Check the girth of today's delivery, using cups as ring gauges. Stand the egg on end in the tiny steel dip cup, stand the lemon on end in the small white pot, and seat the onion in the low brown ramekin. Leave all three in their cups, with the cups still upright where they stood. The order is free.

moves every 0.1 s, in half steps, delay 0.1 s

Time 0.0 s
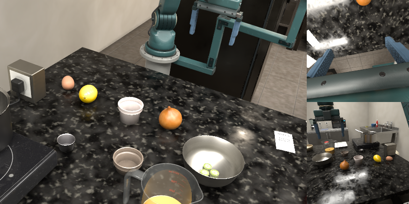C534 R552602489500600500409500542110

hold
R498506498
R492516494498502500492
R482536486496504504500
R472556477490508506487
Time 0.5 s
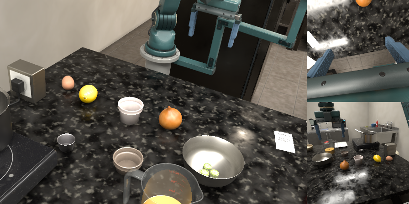C534 R550604489500600499409500542110

R464576473486512510500
R459584469484514512500
R457590465484516512500
R455590465482516512500
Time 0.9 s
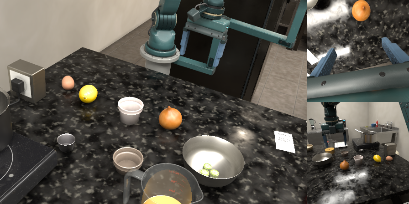C534 R543619483493599490413499550097

R457590465482516512500
R457592465482514512500
R463584469482514510500
R468576475484512510500
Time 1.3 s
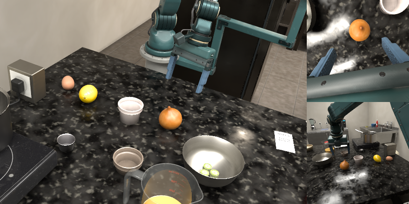C534 R534638475484596479419499559097

R478560482490510508500
R488544490494506504500
R494524496
hold
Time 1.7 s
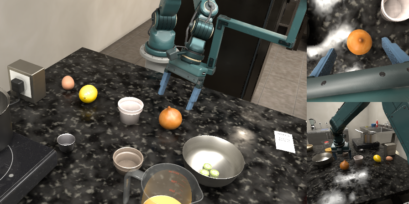C534 R530649472478594474423500564097

hold
hold
R500512498
R498526494
R494544494
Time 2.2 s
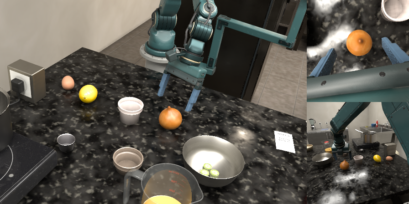C534 R530650472478594474423500564097

R494550492
R494550494
R496542494
R496530496
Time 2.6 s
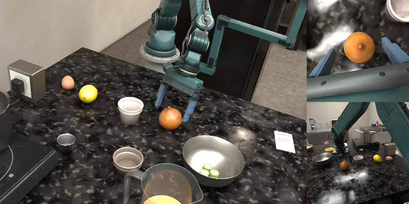C534 R529660470478594474423500564097

R498520498
hold
hold
hold
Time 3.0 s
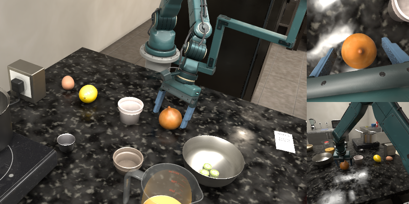C534 R529665470478594474423500564097

R500500500500500500471
hold
hold
hold
hold
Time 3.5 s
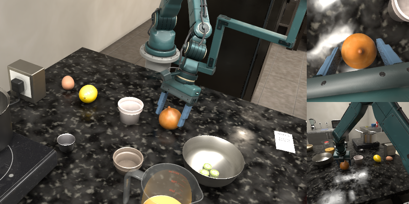C534 R529665470478594474423500564072

hold
hold
R500500500500500500494
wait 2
R500492498500500500490
R498480494500498500500
R484464474500492500500
R471454449500484500500
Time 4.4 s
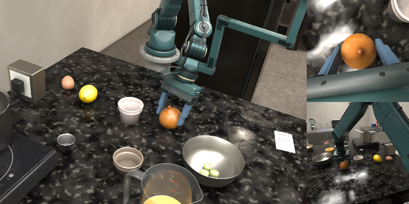C534 R528663470478594474423500564072

R455458425500478500500
R448468411498474500500
R444478405498472500500
R444478403498470500500
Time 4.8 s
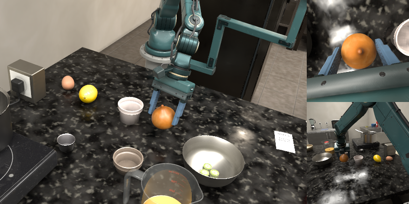C534 R521655456482594471415500552072

R444480405500470500500
R446480407500472500500
R452482417498476500500
R459484427498480500500
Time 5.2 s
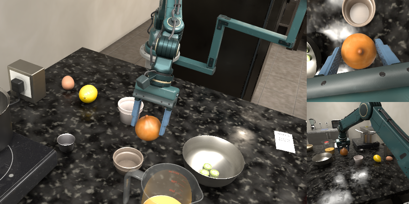C534 R509651436489594469406500533072

R465488435498482500500
R469494443498484500500
R473500455498488502500
R483508472500492502500
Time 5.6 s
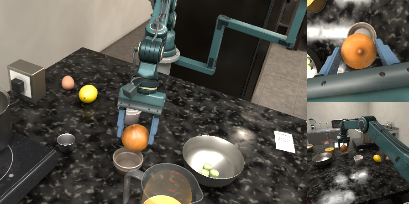C534 R502649423494594467402500520072

R492512484500496500500
R496508492
hold
hold
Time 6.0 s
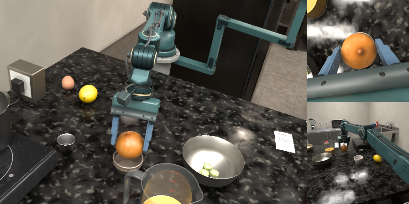C534 R499651419494594466401500516072

hold
R500506500
R500514500
R500524500
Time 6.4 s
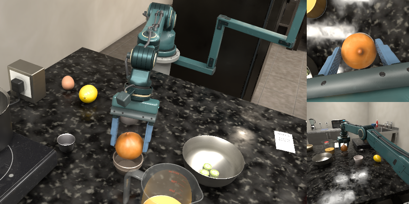C534 R499652419494594466401500517072

R500528500
R500528502
R500524502
R500516500
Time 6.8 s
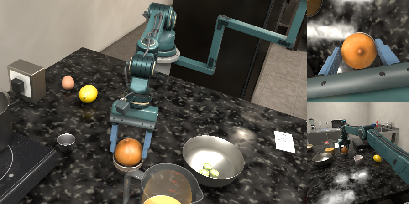C534 R499658419494594466401500517072

R500510500500500500515
R500504500
hold
R500500500
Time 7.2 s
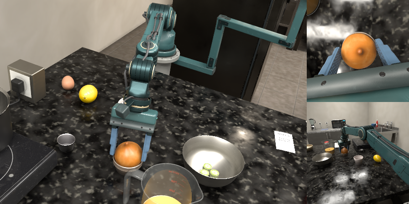C534 R499660419494594466401500517075

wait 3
R500500500
hold
hold
R500492500
R500480504
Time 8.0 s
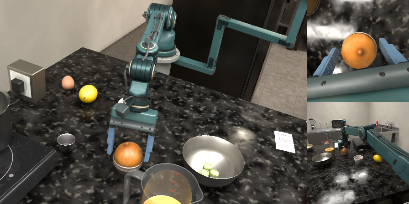C534 R499659419494594466401500517087

R498454512
R496436522498500500497
R487444536
R481466550496500500500
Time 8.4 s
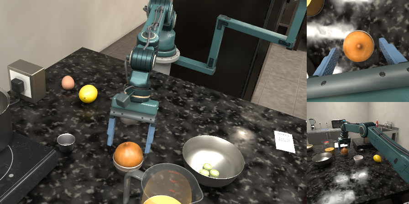C534 R499651421494594466401500517087

R477484562494498502500
R475492572494498502500
R469498579494498502500
R462500587494498500500
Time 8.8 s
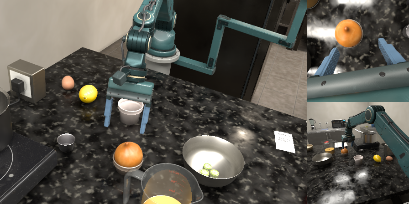C534 R494647433494592462401500516084

R460502595492498500500
R460504599492498500497
R462504599492498502500
R460502599494498502500
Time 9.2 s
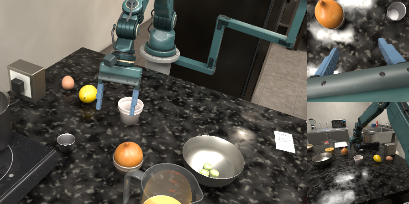C534 R486647451494590456401501514084

R460502599494500502500
R460502599494500502500
R460504599492498502500
R460504597492498500500
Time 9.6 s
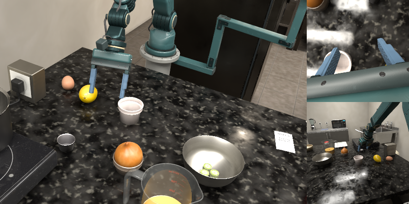C534 R478647472493587452401500514081

R458504597492498500500
R458504597492498502500
R460506593494498502500
R464512583494498500500
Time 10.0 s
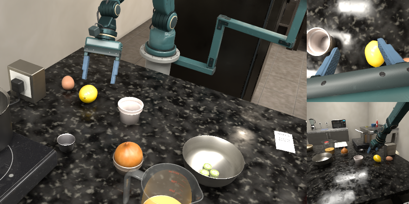C534 R469648491494584446401500512081

R471518565
R481524540498500500500
R490522518
R496514506
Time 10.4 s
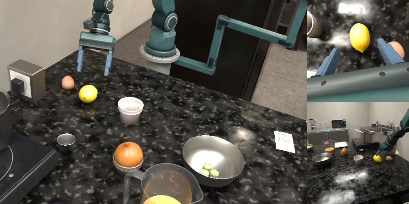C534 R463651505494582443401500511081

hold
hold
R498512496
R498526492500498500500
